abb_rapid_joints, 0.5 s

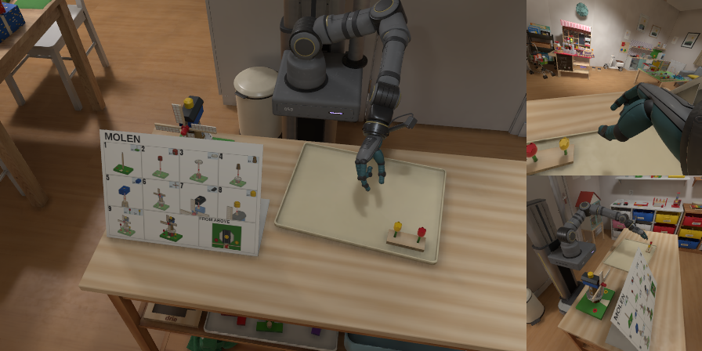R joints -87 64 -82 97 54 25 56, 589 226 172, 49 32 -81, 70 -70 14, 21, tips 13 16 104, 13 62 105, 5 36 63. Torso joints 497. Base. Camera 1363 127 1055, -65 -15 -75, -17 98 -5
MoveAbsJ [-86.9,63.8,-82.5,97.2,54.0,24.7,56.2], vmax, fine, tool0;
g_MoveTo 21.1;
Set_thumb [12.9,15.8,104.1];
Set_index [13.0,62.4,105.0];
Set_middle [5.3,36.5,62.7];
Set_torso [497.5];
Set_base [0.0,0.0,0.0];

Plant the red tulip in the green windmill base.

MoveAbsJ [-55.8,49.4,-32.0,84.0,50.8,-7.2,30.6], vmax, fine, tool0;
g_MoveTo 21.2;
Set_thumb [13.1,15.7,104.1];
Set_index [13.0,62.6,104.7];
Set_middle [5.4,36.5,62.8];
Set_base [-0.1,0.0,0.0];
